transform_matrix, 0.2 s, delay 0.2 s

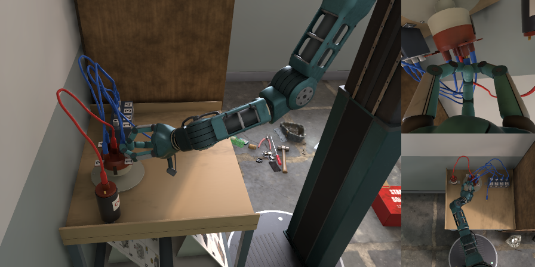R 636 -61 135, 88 -40 -23, 44 55 71, 10, tips 0 -14 149, 10 6 148, 12 -7 130. Base. Camera 659 632 705, -26 -74 -62, -96 29 5
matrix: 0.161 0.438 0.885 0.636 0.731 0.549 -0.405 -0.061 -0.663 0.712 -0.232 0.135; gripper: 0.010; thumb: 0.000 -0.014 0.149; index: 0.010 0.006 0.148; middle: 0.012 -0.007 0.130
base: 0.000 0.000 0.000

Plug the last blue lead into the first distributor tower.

matrix: 0.151 0.449 0.881 0.634 0.733 0.547 -0.404 -0.061 -0.664 0.706 -0.246 0.124; gripper: 0.000; thumb: 0.000 0.004 0.138; index: -0.009 -0.005 0.134
